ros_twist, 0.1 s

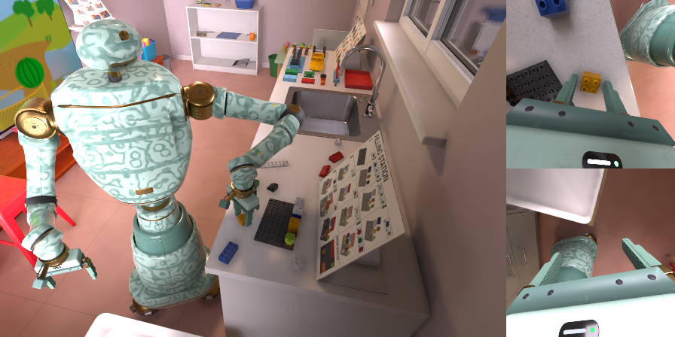R 362 -241 335, 0 0 -100, 0 -100 0, 110. L 349 316 452, 1 0 -100, -92 -40 0, 47. Base. Camera 965 169 1196, -74 21 -64, 27 96 1

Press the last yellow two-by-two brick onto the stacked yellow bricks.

right_twist: {linear: {x: 0.000, y: 0.000, z: 0.000}, angular: {x: 0.00, y: 0.00, z: 0.00}}
right_gripper: {position: 0.110}
left_twist: {linear: {x: 0.004, y: 0.001, z: -0.005}, angular: {x: 0.00, y: 0.00, z: 0.00}}
left_gripper: {position: 0.007}
cmd_vel: {linear: {x: 0.000, y: 0.000}, angular: {z: 0.00}}
